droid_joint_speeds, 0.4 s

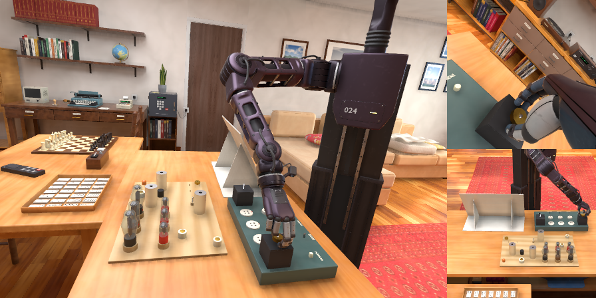R joints 92 38 -139 101 22 -16 76, 496 -126 909, 0 0 -100, 72 69 0, 29, tips 13 19 105, 20 60 106, 5 60 106, -8 34 55, -18 33 50. Torso joints 784. Base. Camera 1006 -31 1259, -85 -44 -28, -48 87 8

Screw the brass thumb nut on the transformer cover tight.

[0.13, -0.23, -0.31, -0.41, -0.68, 1.00, 0.13, 0.64, 0.000, 0.000, 0.000, 0.000, 0.000, 0.000, 0.000, 0.000, 0.000, 0.000, 0.000, 0.000, 0.000, 0.000, 0.000, -0.003, 0.000, 0.000, 0.000]
